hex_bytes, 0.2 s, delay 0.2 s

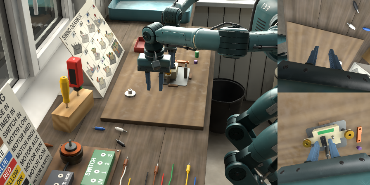R 115 882 1620, 0 100 0, 19 0 98, 28. L 37 830 1346, 1 100 -1, -98 1 18, 32. Base. Camera 973, -1 54 84, 100 2 0

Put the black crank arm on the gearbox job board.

7FF801829800800800BF6800800800800800800B58800800800
